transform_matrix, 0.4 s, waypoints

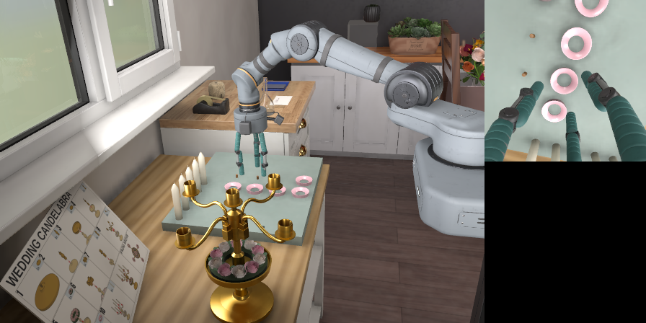R 606 -291 111, -2 1 -100, -86 50 2, 67. Camera 263 933 746, 27 -86 -43, -96 -27 -7
matrix: -0.503 -0.864 -0.015 0.606 -0.864 0.503 0.014 -0.291 -0.004 0.020 -1.000 0.111; gripper: 0.067

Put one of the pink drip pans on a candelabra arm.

matrix: -0.495 -0.869 -0.007 0.608 -0.869 0.495 0.004 -0.291 0.000 0.008 -1.000 0.046
